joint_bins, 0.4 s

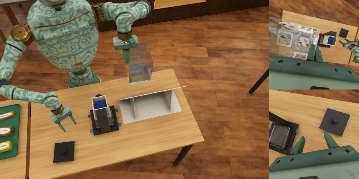R joints 63 48 -83 105 58 -67 71, 529 -202 914, 52 14 -84, 26 -97 0, 65. L joints 122 39 -85 87 139 -119 76, 528 200 1320, 33 -9 -94, -26 -97 0, 3. Torso joints 393. Base. Camera 1161 -78 2109, -49 25 -84, 45 90 1

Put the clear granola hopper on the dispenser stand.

128 129 128 128 128 129 127 150 128 127 128 128 128 128 129 0 128 129 116 134
